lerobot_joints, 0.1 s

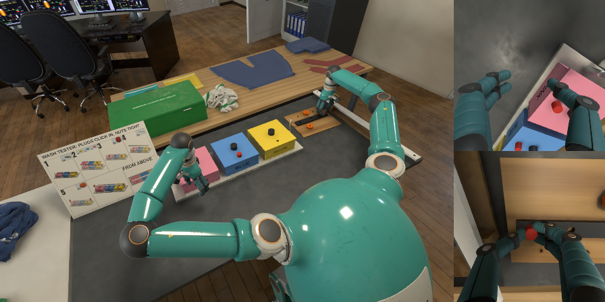R joints 115 78 -85 51 103 -90 -90, 614 -501 38, -1 0 -100, 1 100 0, 9, tips 0 -13 144, 12 13 146, -12 14 146. L joints 134 102 -85 118 -68 96 71, 425 331 125, 0 0 -100, 91 42 0, 59, tips 0 38 146, 12 -37 147, -12 -38 147. Torso joints 335. Base. Camera -131 398 850, 66 -25 -71, -44 -89 -9
{"right_j1.pos": 115.4, "right_j2.pos": 78.1, "right_j3.pos": -85.5, "right_j4.pos": 51.3, "right_j5.pos": 102.6, "right_j6.pos": -90.2, "right_j7.pos": -90.5, "right_grip.pos": 7, "right_thumb_x.pos": 0.0, "right_thumb_y.pos": -12.9, "right_thumb_z.pos": 144.5, "right_index_x.pos": 11.5, "right_index_y.pos": 13.2, "right_index_z.pos": 146.1, "right_middle_x.pos": -11.5, "right_middle_y.pos": 14.0, "right_middle_z.pos": 146.1, "left_j1.pos": 133.9, "left_j2.pos": 101.8, "left_j3.pos": -84.6, "left_j4.pos": 118.1, "left_j5.pos": -68.2, "left_j6.pos": 96.1, "left_j7.pos": 70.6, "left_grip.pos": 47, "left_thumb_x.pos": 0.0, "left_thumb_y.pos": 38.5, "left_thumb_z.pos": 145.6, "left_index_x.pos": 11.5, "left_index_y.pos": -37.3, "left_index_z.pos": 146.5, "left_middle_x.pos": -11.5, "left_middle_y.pos": -37.5, "left_middle_z.pos": 146.5, "t1.pos": 335.5, "forward.pos": 0.0, "left.pos": 0.0, "turn_left.pos": 0.0}

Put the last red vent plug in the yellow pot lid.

{"right_j1.pos": 115.5, "right_j2.pos": 78.1, "right_j3.pos": -85.5, "right_j4.pos": 51.3, "right_j5.pos": 102.6, "right_j6.pos": -90.2, "right_j7.pos": -90.4, "right_grip.pos": 0, "right_thumb_x.pos": 0.0, "right_thumb_y.pos": 9.0, "right_thumb_z.pos": 133.5, "right_index_x.pos": 11.5, "right_index_y.pos": -4.8, "right_index_z.pos": 138.1, "right_middle_x.pos": -11.5, "right_middle_y.pos": -4.6, "right_middle_z.pos": 138.0, "left_j1.pos": 133.9, "left_j2.pos": 101.8, "left_j3.pos": -84.6, "left_j4.pos": 118.1, "left_j5.pos": -68.2, "left_j6.pos": 96.1, "left_j7.pos": 70.6, "left_grip.pos": 47, "left_thumb_x.pos": 0.0, "left_thumb_y.pos": 38.6, "left_thumb_z.pos": 145.7, "left_index_x.pos": 11.5, "left_index_y.pos": -37.0, "left_index_z.pos": 146.6, "left_middle_x.pos": -11.5, "left_middle_y.pos": -37.9, "left_middle_z.pos": 146.6, "t1.pos": 335.5, "forward.pos": 0.0, "left.pos": 0.0, "turn_left.pos": 0.0}
